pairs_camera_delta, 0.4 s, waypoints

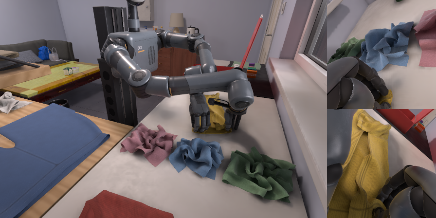R 272 80 750, 0 89 46, 40 -42 82, 4, tips 18 42 119, 25 61 122, 6 64 123, -14 65 121. L 136 75 757, -1 88 47, -25 -46 85, 14, tips 18 -36 121, 25 -64 123, 6 -68 123, -14 -65 121. Base. Camera 1199, 0 -88 -47

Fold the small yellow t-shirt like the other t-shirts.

R: position x=+0 y=+4 z=+0 rotation rx=-0.2 ry=-0.1 rz=+0.2 grip=+5 thumb thumb_x=-1 thumb_y=-6 thumb_z=+3 index index_x=+0 index_y=+0 index_z=+2 middle middle_x=+0 middle_y=+0 middle_z=+0 ring ring_x=+0 ring_y=-3 ring_z=+0 | L: position x=+0 y=+4 z=+4 rotation rx=+0.6 ry=-0.2 rz=+0.3 grip=-6 thumb thumb_x=+0 thumb_y=-2 thumb_z=+0 index index_x=+0 index_y=+3 index_z=-1 middle middle_x=+0 middle_y=+3 middle_z=+0 ring ring_x=+0 ring_y=+3 ring_z=+0 | base forward=-1 left=+0 turn_left=+0.0
